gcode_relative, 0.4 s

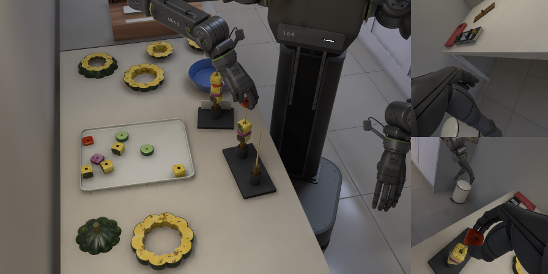R 420 -113 1022, -15 13 -98, 62 79 0, 26, tips 11 20 104, 20 57 106, 6 59 105, -9 36 47, -18 35 43. L 502 260 887, 0 0 -100, -100 0 0, 81, tips 13 10 103, 18 -89 104, 3 -90 105, -11 -90 102, -24 -88 86. Base. Camera 1397 91 1850, -68 -22 -70, -31 95 0

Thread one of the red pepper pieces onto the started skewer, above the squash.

T1 G91 G1 X0.1 Y-0.2 Z-2.6 A0.0 B0.0 C0.0 S10.3
T1 M100 (thumb) 1.7 6.7 -3.2
T1 M100 (index) 0.0 -2.9 -1.3
T1 M100 (middle) -0.3 -2.5 -1.9
T2 G91 G1 X-0.3 Y0.0 Z0.2
